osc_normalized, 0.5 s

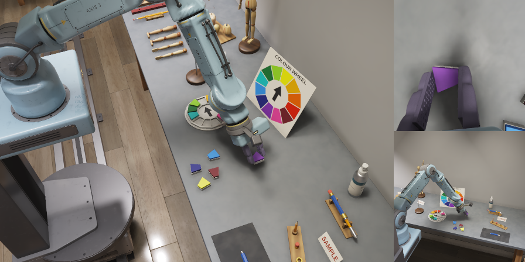R 569 -336 699, 17 -49 -85, -95 -32 -1, 29. Camera 271 -939 1576, 16 64 -75, 95 -32 -7

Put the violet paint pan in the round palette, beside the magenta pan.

[-0.050, 0.268, 0.100, 0.001, -0.001, -0.555, 0.34]
